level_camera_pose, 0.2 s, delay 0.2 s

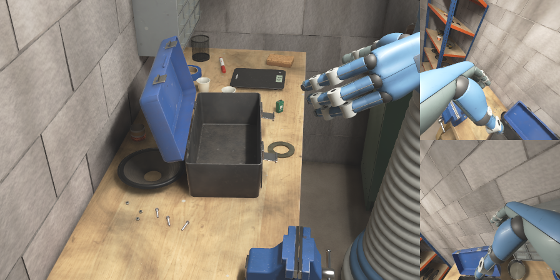R 29 431 1742, -24 48 -84, -97 -17 18, 154, tips 26 -17 196, 37 167 199, 7 168 200, -22 168 194. L 246 496 979, -65 49 58, 65 -4 76, 134, tips 27 5 199, 37 -153 200, 7 -156 200, -22 -157 194. Camera 994, -2 56 83, 100 3 0
R507608686476548416403483518154t500500500i500500500m500500500r500500500 L561624495435549558565496576134t500500500i500500500m500500500r500500500

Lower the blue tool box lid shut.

R507608685476548416403483517154 L545631511436552557573518566114t500488500i500510500m500513500r500513500
